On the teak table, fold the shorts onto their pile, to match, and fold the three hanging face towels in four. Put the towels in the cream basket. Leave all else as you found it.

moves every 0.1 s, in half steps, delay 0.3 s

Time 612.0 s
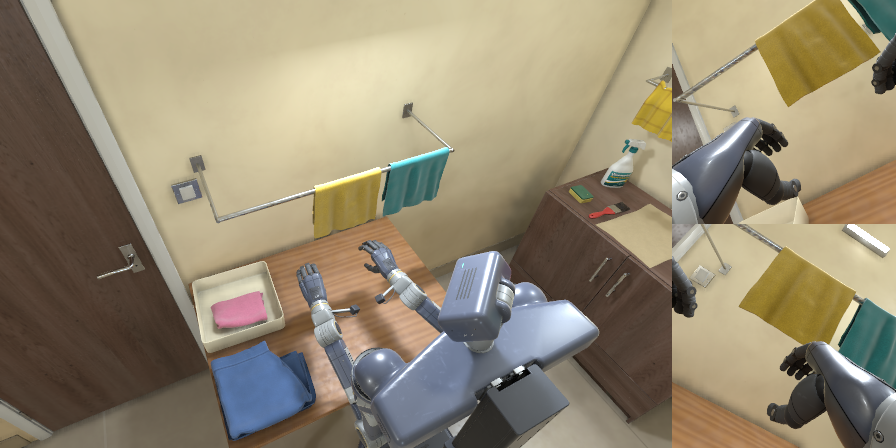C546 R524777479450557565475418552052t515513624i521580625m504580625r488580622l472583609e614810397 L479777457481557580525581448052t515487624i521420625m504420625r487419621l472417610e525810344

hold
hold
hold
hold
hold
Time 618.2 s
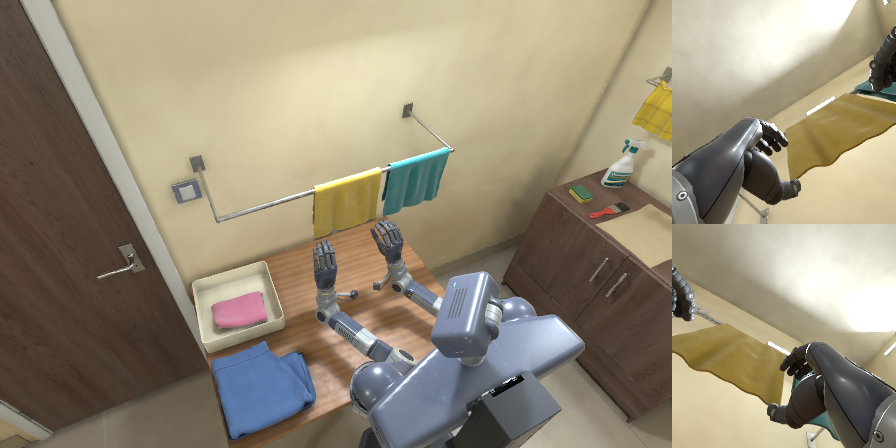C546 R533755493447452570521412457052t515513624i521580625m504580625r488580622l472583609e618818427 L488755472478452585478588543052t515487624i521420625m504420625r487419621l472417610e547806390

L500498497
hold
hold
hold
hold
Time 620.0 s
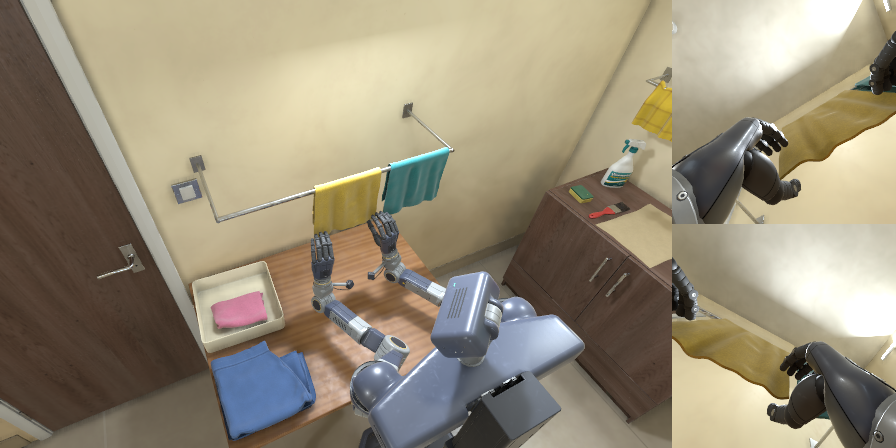C546 R530752501448447567523415452052t515513624i521580625m504580625r488580622l472583609e616808440 L485752480480448583477585548052t515487624i521420625m504420625r487419621l472417610e542801398

L500496497
hold
hold
hold
Rt500507500i500495500m500495500r500495500l500494500 Lt500494500i500505500m500505500r500505500l501504500
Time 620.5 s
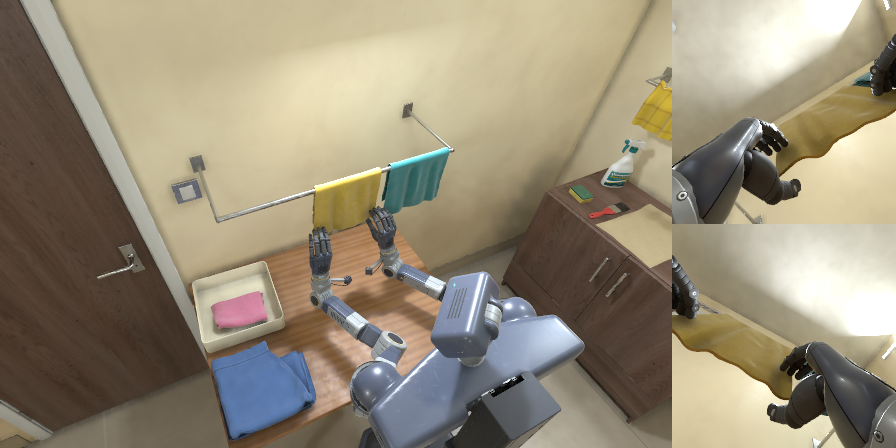C546 R528750504448448567523415452052t515513624i521580625m504580625r488580622l472583609e616804445 L484750483480448583477585548052t515487624i521420625m504420625r487419621l472417610e540800400

hold
Ri500495500m500495500r500495500l500494500 Lt500494500i500505500m500505500r500505500l500504500
Rt500504500i500496500m500495500r500494500l500494500 Lt500496500i500505500m500505500r500505500l500503500
Rt500504500i500496500m500495500r500494500l500494500 Lt500497500i500505500m500505500r500505500l500504500
Ri500496500m500495500r500494500l500494500 Lt500497500i500505500m500505500r500505500
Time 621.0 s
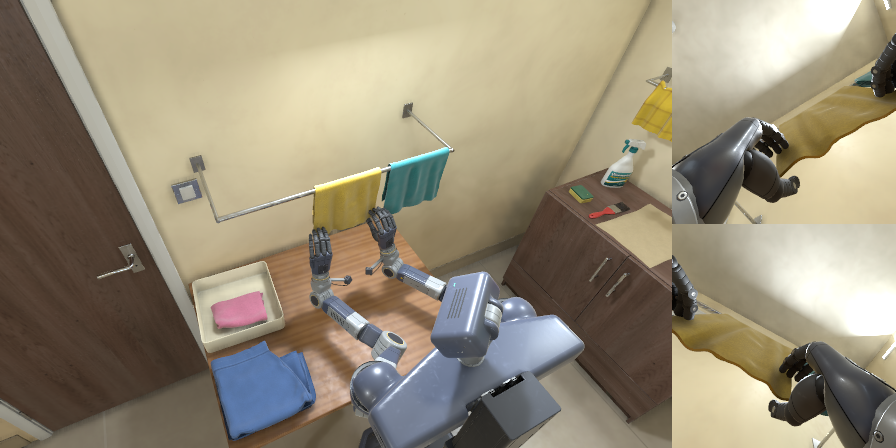C546 R528750504448448567523415452042t515519624i521575625m504576625r488576622l472578609e616804444 L484750483480448583477585548042t515482624i521424625m504424625r487423621l473421610e540800400

Rt500504500i500496500m500495500r500494500l501495500 Lt500496500i500505500m500505500r500505500l500504500
Rt500504500i500496500m500495500r500494500l501495500 Li500505500m500505500r500505500l500504500
Rt500504500i500496500m500495500r500494500l500495500 Lt500496500i500505500m500505500r500505500l500504500
Rt500505500i500496500m500495500r500494500l500496500 Lt500496500i500505500m500505500r500505500l500504500
Rt500505500i500496500m500495500r500494500l500496500 Lt500496500i500505500m500505500r500505500l500505500
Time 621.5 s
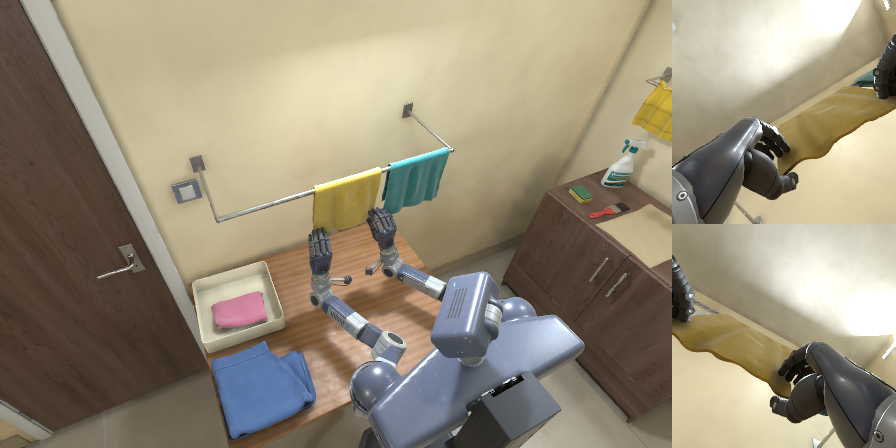C546 R528750504448448567523415452030t515524624i521569625m504568625r488567622l472569609e616804444 L484750483480448583477585548029t515476624i521432625m504432625r487431621l473426610e540800400

Rt500505500i500496500m500495500r500494500l500495500 Lt500496500i500505500m500505500r500505500l500505500
Rt500505500i500496500m500495500r500494500 Lt500496500i500505500m500505500r500505500l500506500
Rt500505500i500496500m500495500r500494499l500495500 Lt500496500i500505500m500505500r500505500l500506500
Rt500505500i500496500m500495500r500494499l500495500 Lt499495500i500506500m500505500r500505500l500506500
Rt500505500i500496500m500495500r500494500l500495500 Lt499495500i500506500m500505500r500505500l500506500
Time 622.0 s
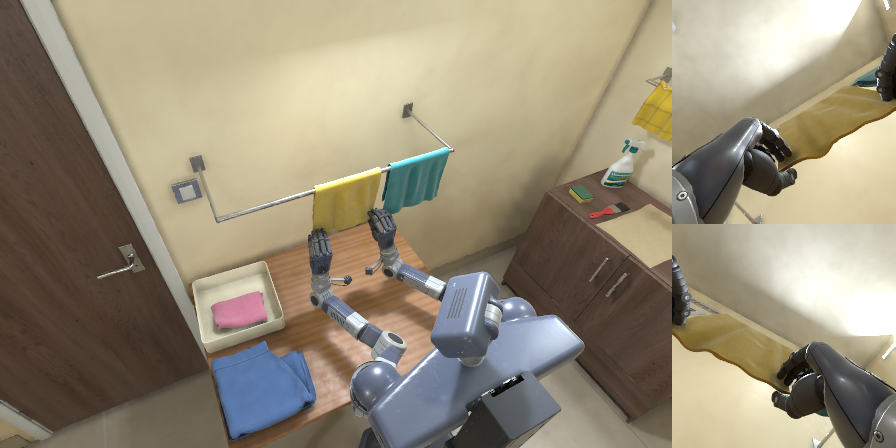C546 R528750504448448567523415452016t515531625i521563625m504560625r488557622l472561609e616804444 L484750483480448583477585548016t515471624i521440626m504440625r487439621l472433610e540800400

Rt500505500i500495500m500495500l500495500 Lt500495500i500506500m500505500r500505500l500506500
Rt500505500i500495500m500495500r500496500l500495500 Lt500495500i500506499m500505500r500505500l500506500
Rt500506500i500495500m500494500l501495500 Lt500494500i500507498m500506500r500505500l500506500
Rt500507499i500494500m500493499l501496500 Lt500492499m500506499r501505500l500506500
Rt500507499i500493499 Lt501487496i499508497m500504497l501505499
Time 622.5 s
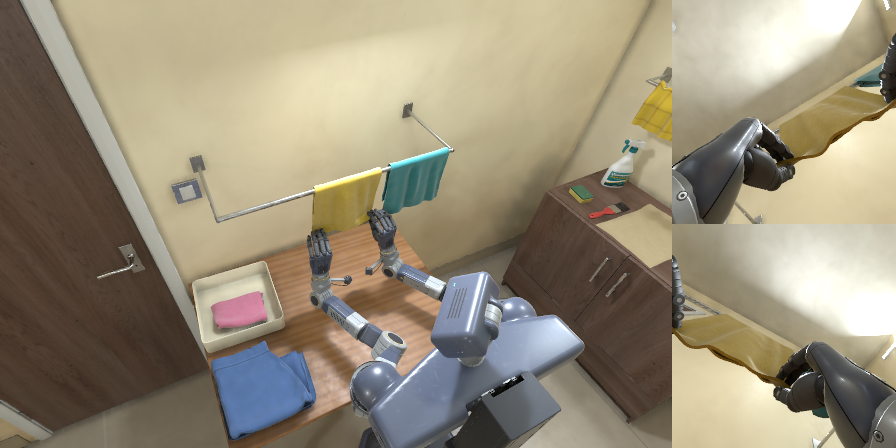C546 R528750504448448567523415452002t515538625i521556625m504553626r488549622l472554609e616804444 L484750483480448583477585548003t515465625i521447626m504447626r487447622l472443610e540800400

Rt500504499i500492498m501496498 Lt503472489i498516493m501509495
Rt501515495i499492497m501494497 Lt505460480i497523489m501512493r500501500
Rt502529488i498485494m501490495 Lt506459478i497524488m501513493
Rt504541478i498478489m501486492
Rt505542477i498477489m502486492
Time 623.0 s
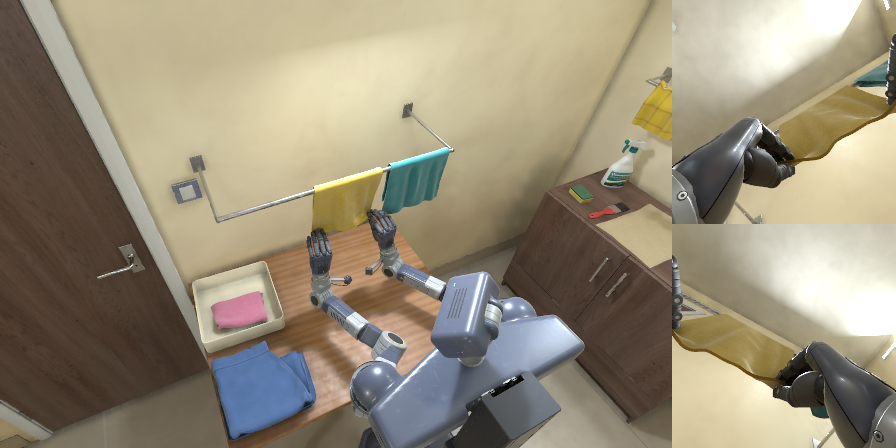C546 R528750504448448567523415452000t515537626i522553626m504551627r488547622l473549609e616804444 L484750483480448583477585548000t515464625i521448626m505449626r488453622l473451609e540800400

Lt505459478i496525488
hold
hold
Lt505457478m504513494
hold
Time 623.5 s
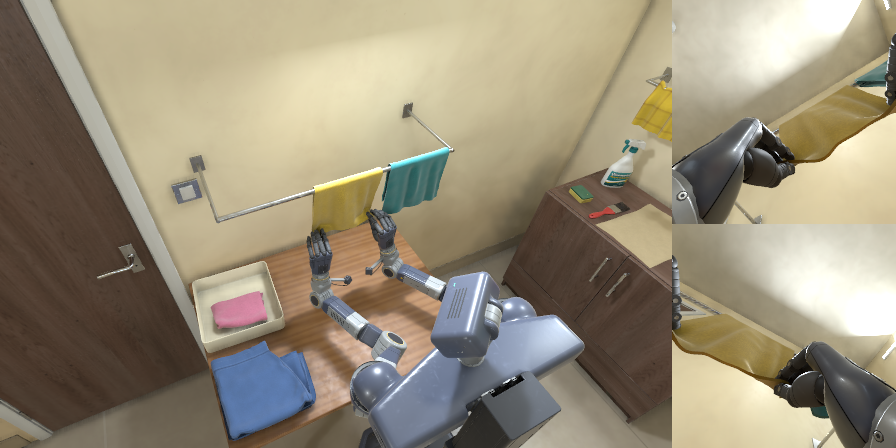C546 R528750504448448567523415452000t516542625i522553626m503549627r488547622l473549609e616804444 L484750483480448583477585548000t515464625i522449626m502451626r488453622l473451609e540800400

hold
Rt504539478
R500496497 L501498496
R504492493499500499500 L503494491499500499500
R508486486496500499500 L505486486497500497500
R512478476494500497500 L509476476494500497500
R517468467490500496500 L515466467491500497500
R523458458489502495500 L517456458489500495500
R524448451487500493500 L521448451486500492500t505457477
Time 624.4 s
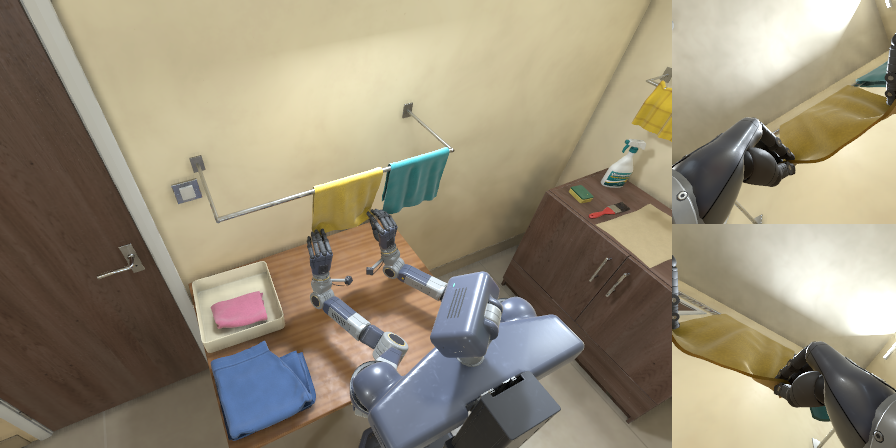C546 R529749503448449568522414453000t516542625i522553626m502549626r488547622l473549609e617805444 L484749481479449584478586547000t515464626i522449626m502451626r488453622l473451609e542800399

R524442451486500492500 L521442448486500492500
R523438453484500493500 L520438453486500492500
R521436454486500495500 L520434456486500495500
R519436457487500493500 L517436458487500493500
R513446466490500493500e457520470 L515446464490498493500
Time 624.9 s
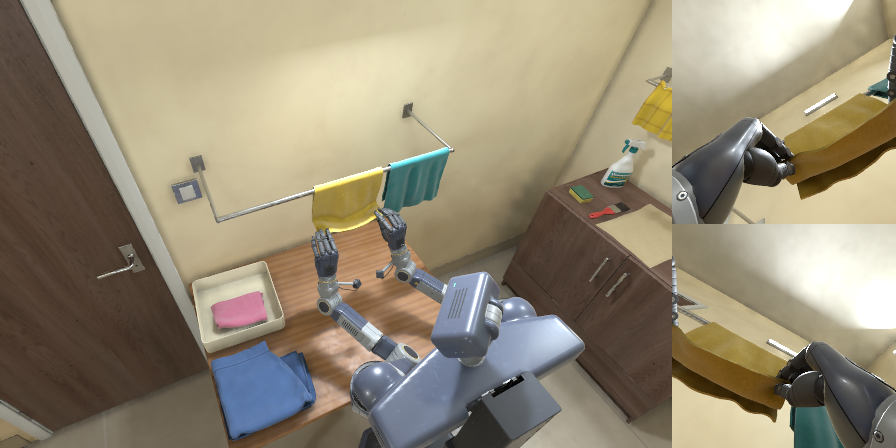C546 R535737493446460574517408464000t516542625i522553626m502549626r488547622l473549609e624811436 L489737471477460589482592536000t515464626i522450626m502451626r488453622l473451609e551804391

R511456471491500495500e450518472 L512456470491500495500
R509460476491500497500e443514473 L511460474493500496500
R511460477493500499500e451506484 L509462479494500497500
R509464479494500497500e476494505 L509466481494500497500
R509464481e505482532 L508468483494500497500
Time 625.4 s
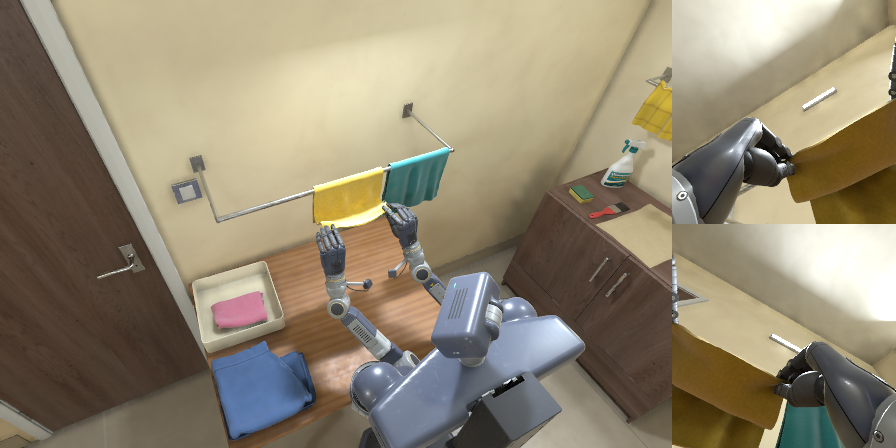C546 R539723484443473578512404475000t516542625i522553626m502549626r488547622l473549609e615817428 L494722461475473593488596525000t515464626i522450626m502451626r488453622l473451609e552807387

R509468484496502499500e523472549 L508468483494500497500
R508470486493500496500e523468552 L508468483494500497500
R509458479491500495500e517454563 L511456480491500497500
R512440470489500495500e514430582 L513440471489500495500
R513428469484500493500e505406590 L513428466487500493500
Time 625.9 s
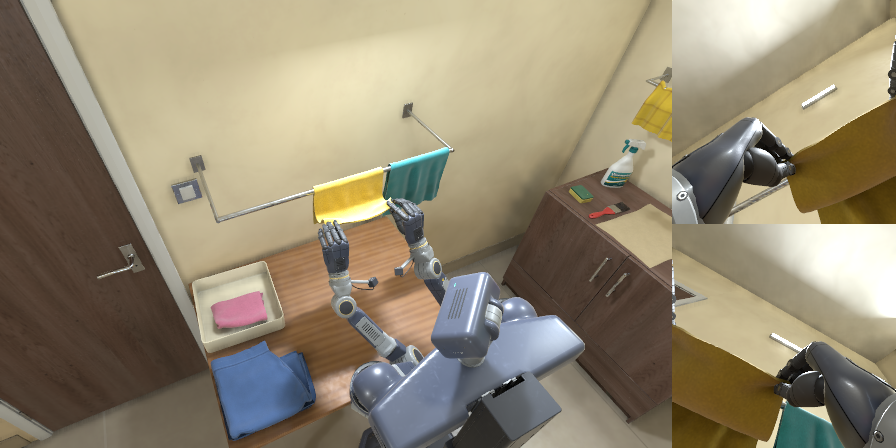C546 R542713479443478579510403480000t516542625i522553626m502549626r488547622l473549609e611814432 L496714457474479594491598519000t515464626i522450626m502451626r488453622l473451609e555802390

R513426469486500492500e497394585 L515426467486500492500
R510428469486500492500 L512428470484500493500
R509428470486500492500 L509430473484500493500
R508434474487500493500 L506436476487500493500
R508446480490500496500 L505448480489500495500
